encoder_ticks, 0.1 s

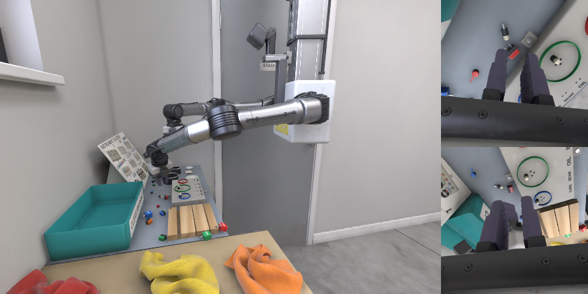R joints 89 2 -91 57 91 -87 -34, 627 44 1075, 0 5 -100, -100 0 0, 19. L joints 86 24 -112 61 114 -53 -23, 673 155 943, 9 -33 -94, -78 -61 14, 20. Torso joints 401. Base. Camera 412 1014 1292, -1 -98 -22, -100 1 -1
3063,2069,1017,2699,3085,1064,1657,19,3027,2326,778,2740,3347,1443,1788,20,401,0,0,2048

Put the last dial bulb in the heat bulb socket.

3116,2061,1007,2671,3121,1014,1637,19,3055,2253,684,2717,3276,1453,2081,20,398,0,0,2048
